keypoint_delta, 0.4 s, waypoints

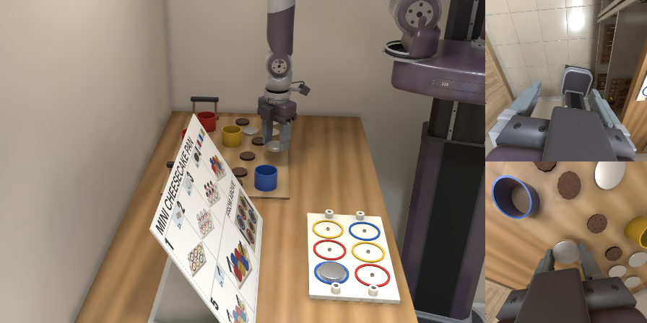R 91 662 1339, 0 100 0, -70 0 71, 50. L 661 500 828, 0 100 0, -95 0 32, 94. Base. Camera 1594, 0 47 88, 100 0 0

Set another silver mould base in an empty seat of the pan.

R551498360496499505504499496 L500500499500501500500501500 B500500500
